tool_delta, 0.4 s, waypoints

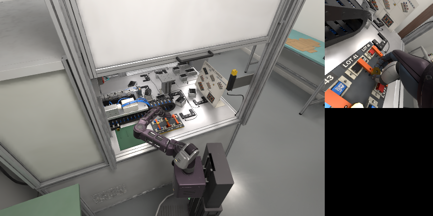R 36 1188 1089, 0 100 1, 91 0 42, 17, tips 12 25 104, 20 54 105, 5 54 105, -8 36 47, -19 35 43. Base. Camera 1252, 0 69 72, 100 0 0

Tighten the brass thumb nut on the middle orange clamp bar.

R500500500500500500507t499495500i501504500m500505500r500499500l500499500
